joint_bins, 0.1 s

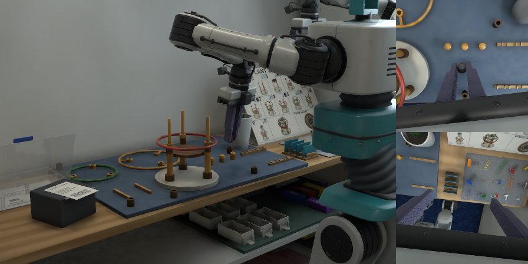R joints 116 46 -94 100 -69 102 -124, 435 -220 304, 0 0 -100, 0 -100 0, 128. L joints 105 33 -113 114 -95 71 -91, 441 126 108, 17 2 -98, 14 -99 1, 19. Torso joints 389. Base. Camera -804 1261 552, 75 -61 -25, -63 -78 0

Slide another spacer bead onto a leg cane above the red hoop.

128 128 128 128 128 128 128 255 135 139 130 130 134 134 115 0 128 128 128 128
